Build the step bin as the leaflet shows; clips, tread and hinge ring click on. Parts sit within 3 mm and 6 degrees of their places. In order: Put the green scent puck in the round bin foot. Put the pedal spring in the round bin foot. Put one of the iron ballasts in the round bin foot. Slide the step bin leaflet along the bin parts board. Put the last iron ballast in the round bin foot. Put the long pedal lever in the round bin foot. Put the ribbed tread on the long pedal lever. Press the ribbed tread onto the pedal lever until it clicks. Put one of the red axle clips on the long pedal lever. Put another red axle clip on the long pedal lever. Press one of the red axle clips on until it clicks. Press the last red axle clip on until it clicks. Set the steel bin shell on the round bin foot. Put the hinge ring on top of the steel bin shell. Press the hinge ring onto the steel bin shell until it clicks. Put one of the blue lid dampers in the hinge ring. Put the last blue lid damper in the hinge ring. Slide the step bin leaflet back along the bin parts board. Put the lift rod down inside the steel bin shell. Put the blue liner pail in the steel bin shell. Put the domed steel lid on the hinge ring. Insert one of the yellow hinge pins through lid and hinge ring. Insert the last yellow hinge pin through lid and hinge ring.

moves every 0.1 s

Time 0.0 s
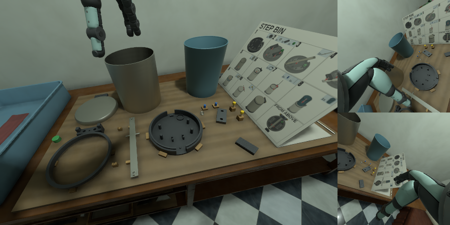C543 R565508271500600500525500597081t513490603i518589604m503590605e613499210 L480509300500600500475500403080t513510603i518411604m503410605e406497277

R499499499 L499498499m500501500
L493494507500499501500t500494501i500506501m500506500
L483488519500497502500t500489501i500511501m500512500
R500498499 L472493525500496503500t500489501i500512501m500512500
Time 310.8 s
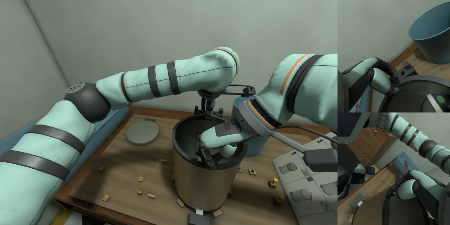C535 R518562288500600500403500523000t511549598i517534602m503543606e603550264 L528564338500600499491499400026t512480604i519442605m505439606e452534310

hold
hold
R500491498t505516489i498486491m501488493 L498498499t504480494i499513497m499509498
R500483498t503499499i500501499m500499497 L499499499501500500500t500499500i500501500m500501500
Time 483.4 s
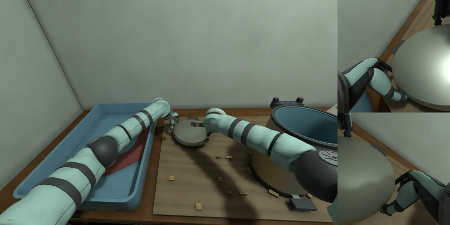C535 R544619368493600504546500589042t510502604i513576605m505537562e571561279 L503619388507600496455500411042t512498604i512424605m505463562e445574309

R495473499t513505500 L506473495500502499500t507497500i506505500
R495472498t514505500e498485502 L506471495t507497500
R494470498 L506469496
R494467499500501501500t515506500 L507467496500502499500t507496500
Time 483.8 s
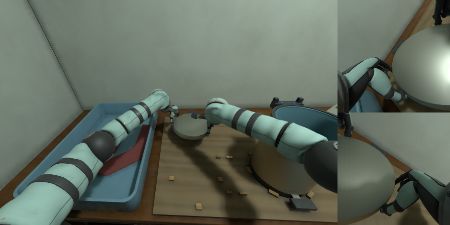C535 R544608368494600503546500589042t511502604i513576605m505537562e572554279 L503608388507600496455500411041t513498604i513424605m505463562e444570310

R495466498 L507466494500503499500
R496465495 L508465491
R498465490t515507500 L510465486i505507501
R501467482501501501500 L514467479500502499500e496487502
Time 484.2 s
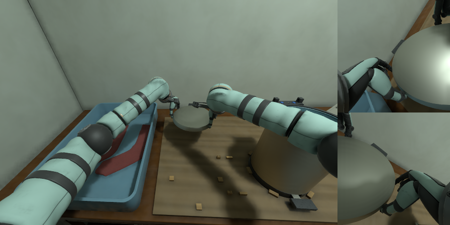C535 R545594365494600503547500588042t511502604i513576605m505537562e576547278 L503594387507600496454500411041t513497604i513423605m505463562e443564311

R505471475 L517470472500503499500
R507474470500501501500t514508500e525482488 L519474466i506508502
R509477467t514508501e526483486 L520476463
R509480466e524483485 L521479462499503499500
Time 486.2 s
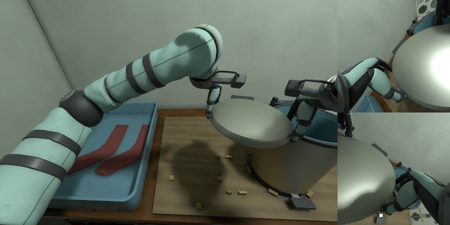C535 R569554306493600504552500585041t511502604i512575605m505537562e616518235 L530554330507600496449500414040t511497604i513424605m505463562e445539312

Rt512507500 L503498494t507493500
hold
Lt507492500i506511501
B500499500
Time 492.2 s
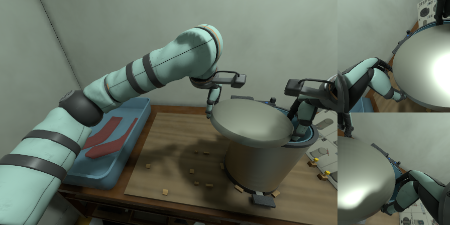C535 R569554306493600503553501585040t509504604i512576605m505537562e616518235 L530554329507600496450500414039t511496604i513425605m505463562e445539312

B500498501
hold
Lt506496501 B500499501
Rt509511500 B500497501
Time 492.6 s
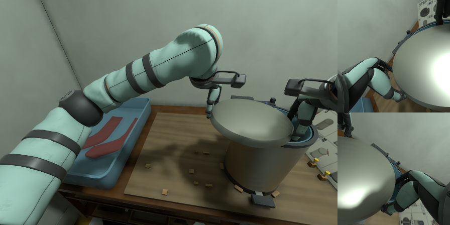C535 R569554306493600503553501585040t510504604i512576605m505537562e616518235 L530554329507600496450500414039t511496604i513425605m505463562e445539312

B500495501
B499494502
Rt509512501 B499493503
Lt506497500 B500492503
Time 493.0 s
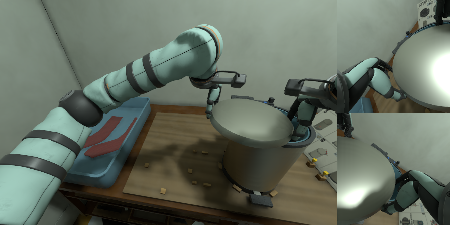C535 R569554306493600503553501585039t509504604i512576605m505537562e616518235 L530554329507600496450500414039t511496604i513425605m505463562e445539312

B500492503
B499491504
Rt510510500 B499490504
B500490504
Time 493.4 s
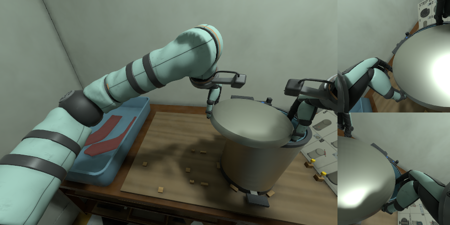C535 R569554306493600503553501585039t509505604i512576605m505537562e616518235 L530554329508600496450500414039t511496604i513425605m505463562e445539311

Ri506491501 B500490504
Rt510509500 Li505507501 B499490503
B499491503
Ri505490501 B500492503
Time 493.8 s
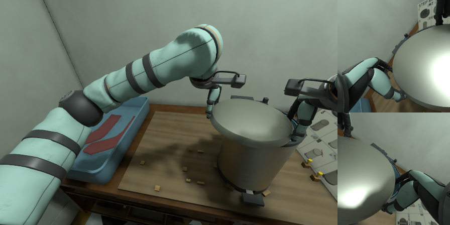C535 R569554306493600503553501585038t509505604i513576605m505537562e616518235 L530554329507600496450500414039t511496604i513425605m505463562e445539311

Rt510508500 Li506506501 B500493503
B500495502
Rt510508500 B500496502
Ri505491500
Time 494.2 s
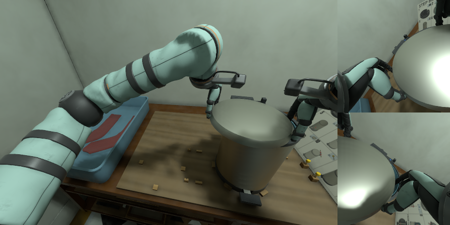C535 R569554306493600503553501585039t509505604i513575606m505537562e616518235 L530554329507600496449500414039t511496604i513425606m505463562e445539312

Rt510508500
B500499500
B500497501
Rt510508500 B500496502
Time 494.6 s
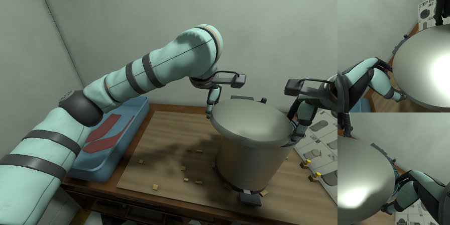C535 R569554306494600503553501585039t509504604i513575605m505537562e617518235 L530554329508600496449500414039t511496604i513425606m505463562e446539312

B499495502
Ri505492501 B499494502
B500493503
B500492503
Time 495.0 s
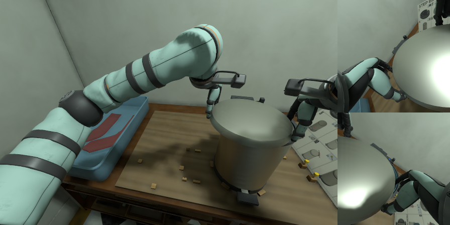C535 R569554306493600503553501585039t509504604i513575605m505537562e616518235 L530554329507600496449500414039t511496604i513425606m505463562e445539312

B499491503
Ri504493501 B499490504
Rt510508501 Li506506500 B500490504
B500490504
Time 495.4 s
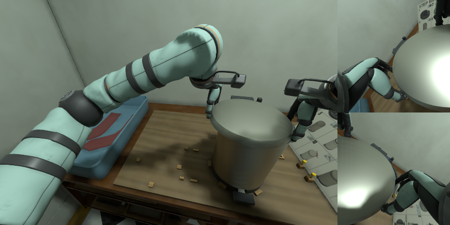C535 R569554306493600503553501585039t509504604i513575606m505537562e616518235 L530554329507600496449500414039t511496604i513425605m505463562e445539312

Ri505493500 B499490504
Li506505501 B499490504
B500491503
B500493503
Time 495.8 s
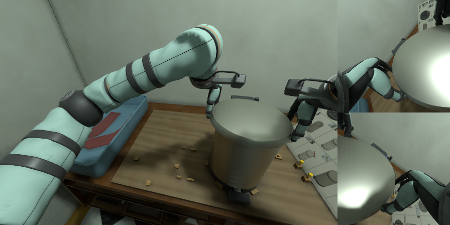C535 R569554306493600503553501585039t509504604i513575605m505537562e616518235 L530554329507600496449500414039t511496604i513424605m505463562e445539312

B500494502
B500495502
Rt511508500 B500496502
hold
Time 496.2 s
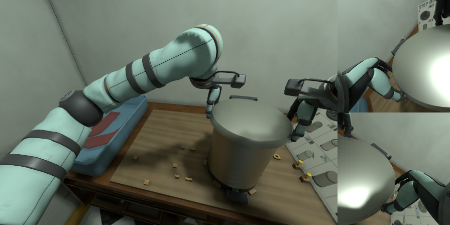C535 R569554306493600503553501585039t509504604i513575605m505537562e616518235 L530554329507600496449500414039t511496604i513424605m505463562e445539312

B500499500
Rt511507500 B500498500
B499496501
B499494503
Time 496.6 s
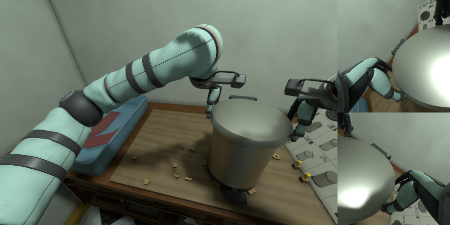C535 R569554306493600503553501585039t510504604i513575605m505537562e617518235 L530554329508600496449500414039t510496604i513424605m505463562e446539311

Li507506501 B500493503
B500492503
B499491504
Ri505494501 B499491504
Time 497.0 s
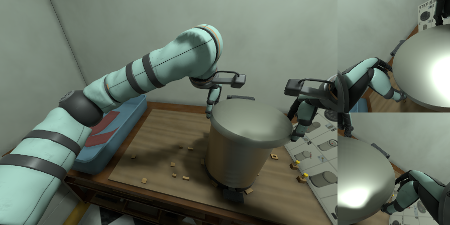C535 R569554306493600503553501585039t510504604i513575605m505537562e616518235 L530554329507600496449500414039t510496604i513424605m505463562e445539311

B500492503
B500493502
B500495502
hold
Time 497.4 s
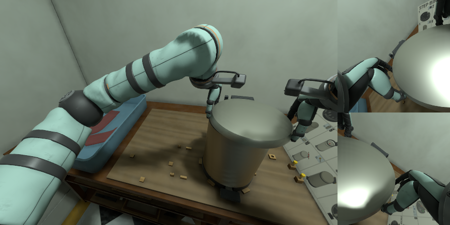C535 R569554306493600503553501585039t510504604i513575605m505537562e616518235 L530554329507600496449500414039t511496604i513424605m505463562e445539312

Li506507501
hold
hold
hold
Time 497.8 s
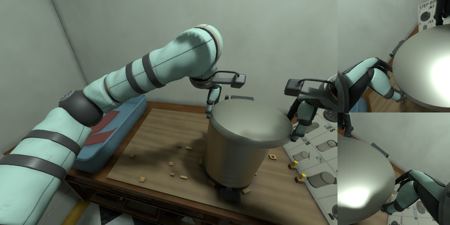C535 R569554306493600503553501585039t510504604i513575605m505537562e616518235 L530554329508600496449500414039t511496604i513424605m505463562e445539312

Ri504494501
hold
hold
hold
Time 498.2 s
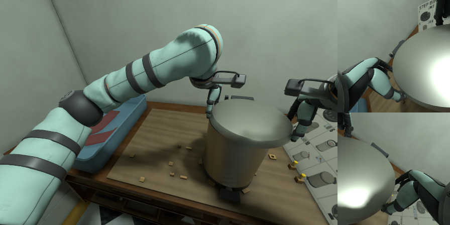C535 R569554306493600503553501585039t510504604i513575606m505537562e616518235 L530554329507600496449500414039t511496604i513424605m505463562e445539312

R497498511 L506498503
R501499520501498500500 L509499513
R502500524 L510500517499501499500
R502500523 L510500515i506507500
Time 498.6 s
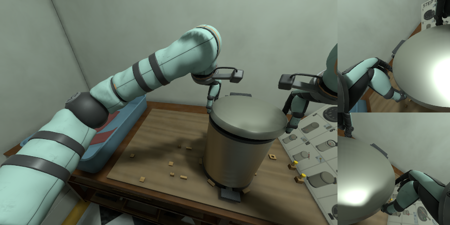C535 R571554312494600503552501585039t510504604i512575606m505537562e615520239 L532555336507600495450499413039t511496604i513424605m505463562e448540312

R499501515 L508501508
R496503507 L506503501
R495501503501499500500i505495501
Li506506501
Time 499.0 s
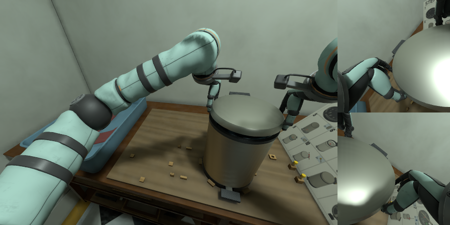C535 R573556317494600503552500586040t510504604i513575606m505537562e615521241 L533556340508600495450500413039t511496604i513424605m505463562e450542312

L504498494500502499500
Ri505495500
R494499500
R494501500 L504500494
R494503500t511508501 L504503494i506507501
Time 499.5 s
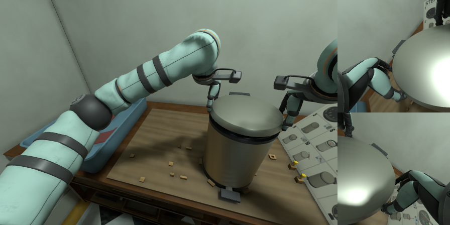C535 R573557317494600504552500586039t510504604i513576605m505537562e615522241 L533557340508600496451500413039t511496604i513424605m505463562e449542312

R494504500 L504505494
R494505501 L504505494
R494505501 L503505494
R494505500 L503505494
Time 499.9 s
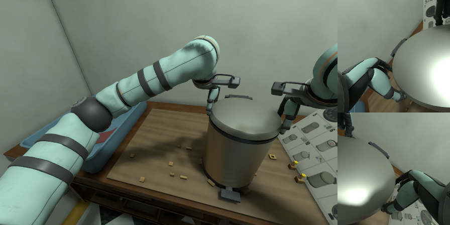C535 R573560317494600503552500586039t510505605i513576605m505537562e615523241 L533560340508600496451500413039t511496604i513424605m505463562e449544312

Rt511507500 L504502494
hold
hold
hold
R496499500i505494501 L502499495
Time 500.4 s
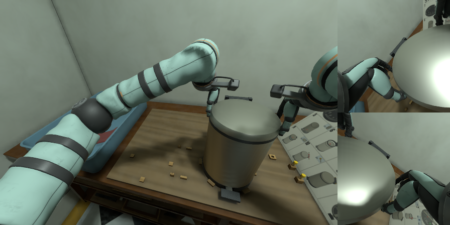C535 R573561317494600503552500586039t510505604i513576605m505537562e616523241 L533561340508600496450500413039t511496604i513424605m505463562e449544312

R498499499 L500499496
R500498498t511506500 L498498497
R501498497 L497498498
R501499497t508506500i503495501 L497499499t503497500i504506501
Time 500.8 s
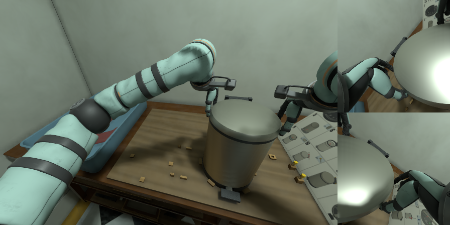C535 R574561316494600504551500586038t515505604i517574606m505537562e616524240 L532561340508600495450500414038t515495604i517425606m505463562e448545312

R501498497 L497498500
R501498498t505505500i501498501 L497498499
Rt503504500i500499500 Lt501500500i501504500
Rt502503500i499500500 Lt498502500i499502500
R498498499t501502499i498500499 Lt497503500i499501500
Rt500501500i497502499 Lt497503500i498500500
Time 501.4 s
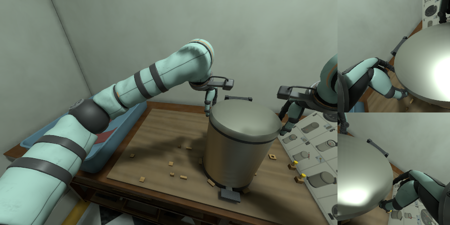C535 R575561315493600504551500586035t517507604i517572606m505537562e617524239 L531561341508600495449500414036t515495604i517428606m505463562e447545312

R496497499500501501500t499501500i496503499 L501498497i498499500
R494497499i497504499 L503497496501501501500i498499500
R494497500501501500500t499500500 L503497496i499498499
R494497501t501499500 L503498496i499499499
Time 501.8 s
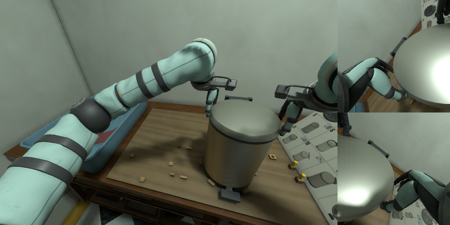C535 R573560315493600504552500586037t512507604i513575605m505537562e616523239 L532561340507600496449500414039t513497604i514427606m505463562e448544312

L503498496i499498499
Rt504498500
hold
Rt505498500
Rt505497501i500500501 Li502499501
R499499500 Lt503501501
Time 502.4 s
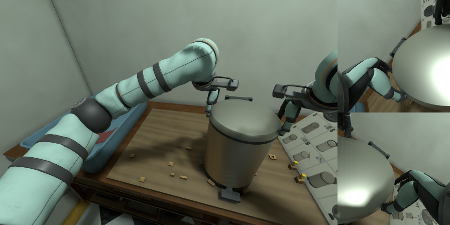C535 R573560316493600504552500585039t511505604i512576605m505537562e616523240 L533561340507600496449500414040t511497604i511425605m505463562e449544312

R499499500500499500500t506498500 Lt504501501i503499501
R500499500i501499500 L501498497500500500500
R500499500t507499500 L501498497500499500500t504500500
R499498500 Lt504501500i504499500
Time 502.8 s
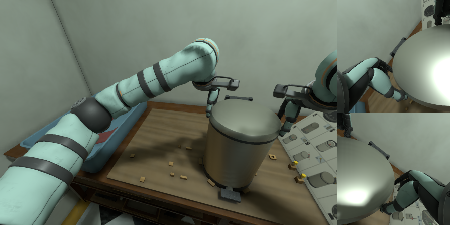C535 R573560316493600504551500586041t512502604i513575606m505537562e616524240 L533560339507600496450500414041t511498605i512424606m505463562e449544312

Rt506501500
Lt504500500
Rt506502500 Li503500500
Rt506502500 Lt504500500
R500498498t506503500 L500498498t504499500
R502498497 L498498499
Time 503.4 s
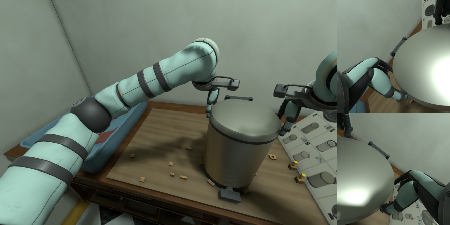C535 R573560316493600504551500586041t512503604i513576605m505537562e616524240 L533560340507600496450500413042t513498605i513424605m505463562e449544312

R503498497t505503500 L497498500
R503498497500500500500t504503500 L496498501t503498499
hold
R500499498t500501501 Lt498500500i499500500
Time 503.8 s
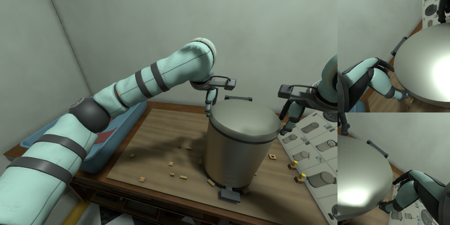C535 R575560316493600504551500586039t516505604i513575606m505537562e617524238 L531560340507600496449500414040t516497604i515424606m505463562e447544312

Rt499499501 Li498500500
Rt497498501 Lt497501501
Rt497498500 Lt498500500
hold
R498498499 L498499499
R497498500 L497499500
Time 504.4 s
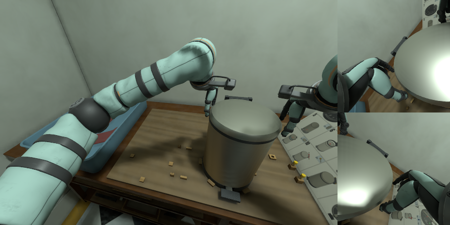C535 R575560315493600504551500586040t513503605i513575606m505537562e617524238 L531560340507600496449500414041t513497604i513424605m505463562e447544312

L498499500
hold
hold
hold
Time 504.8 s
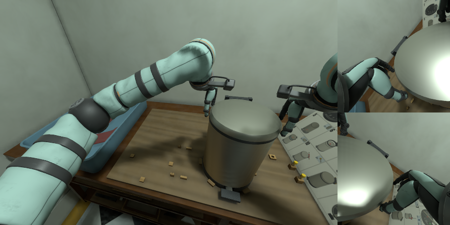C535 R574560316493600504551500586040t513503605i513575606m505537562e617524239 L531561341507600496449500414041t513497604i513424605m505463562e447544312

R499495499 L499492498
R499491499 L499487499
R499490498 L498485499
R499491498 L498485498
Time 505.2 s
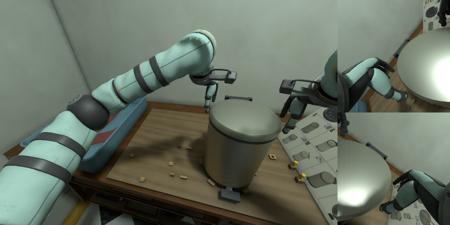C535 R574557315493600504551500586040t513503605i513575606m505537562e617523238 L531556340507600496449500414041t513497604i513424605m505463562e448542312

R499491499 L495486494
R499492500 L492487490
R498493499 L490487488
R498493499 L488488485500501500500
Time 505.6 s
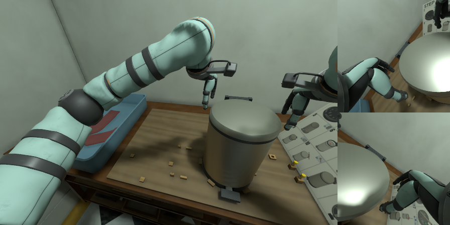C535 R574555316493600504551500586040t513503605i513575606m505537562e616522238 L528551336507600496449500414041t513497604i513424605m505463562e445538311

R499495499 L481490474e482495499
L473493464500501500500e472494498
L468494459e467491496
L466495459499502501500e468490494
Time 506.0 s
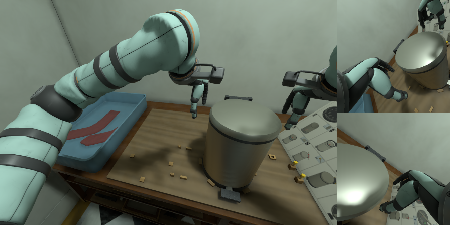C535 R574554316493600504551500586040t513503605i513575606m505537562e616522239 L516548321508600497448501415041t513497604i513424606m505463562e434534310

L464495462499502501500e466491492
L461495465499502501500
L458494470499503501500
L455493475500503502500
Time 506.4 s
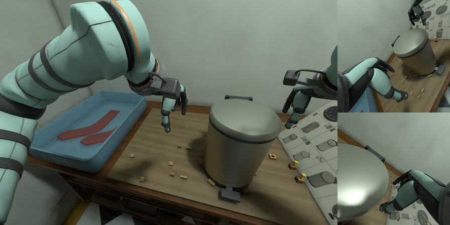C535 R574554316493600504551500586040t513503605i513575606m505537562e616521238 L499546307507600497445501417041t513497604i513424606m505463562e417530305

L452492480500503502500
L450491486499504502500
L450491492500504502500e454507470
L449490496500504502500e455509465
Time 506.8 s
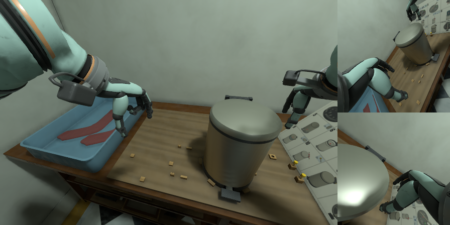C535 R574554316493600504551500586040t513503605i513575606m505537562e616521239 L480543303505600498441501419041t513497604i513424606m505463562e396530293

L449490500500504502500
L449490503500505501500
L449490508500505502500
L452490512501506503500e478467422
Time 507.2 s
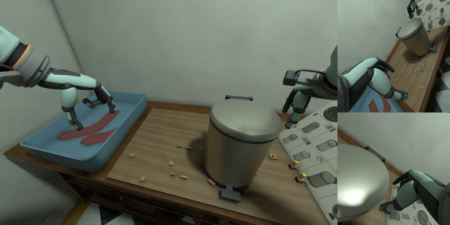C535 R575554316493600504551500586040t513503605i513575606m505537562e617521239 L455539305503600497434500425041t513497604i513424606m505463562e378529269

L458490516502506502500e492463432
L463490518502505502500e499481464
L470493516501504502500e500496488
L478495513501503502500e499501498
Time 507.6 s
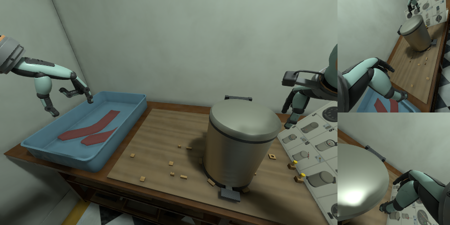C535 R575554316493600504551500586040t513503605i513575606m505537562e616522239 L440536314501600499429500430041t513497604i513424606m505463562e375519249

L489497506
L497498500
hold
hold
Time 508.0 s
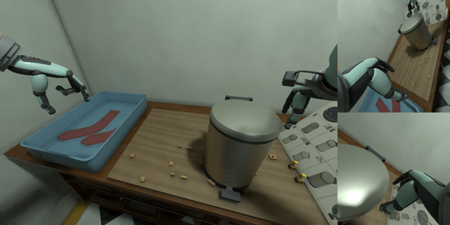C535 R575554316493600504551500586040t513503605i513575606m505537562e616522239 L438536315500600500428500430041t513497604i513424606m505463562e375519249

hold
hold
R501499499
R501499499 L501499499
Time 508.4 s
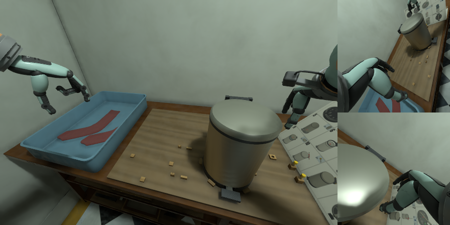C535 R575554316493600504551500586040t513503605i513575606m505537562e617522239 L438536315500600500428500430041t513497604i513424606m505463562e375519249

hold
L501499498
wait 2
Rt500499500i500501500
Rt500497500i501504500m500501508
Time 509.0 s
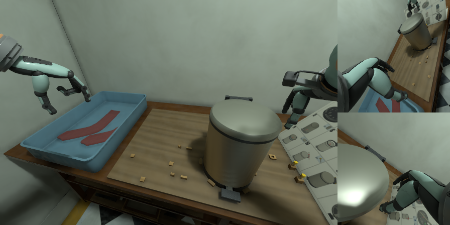C535 R575554316493600504551500586041t513503605i513576606m505537563e617522239 L438536315500600500428500430041t513497604i513424606m505463562e375519249

Rt500494500i504509500m499510527
Rt500492500i505509500m499535540
Rt500492499i505509498m500546534
Rt500493499i504505499m501539517
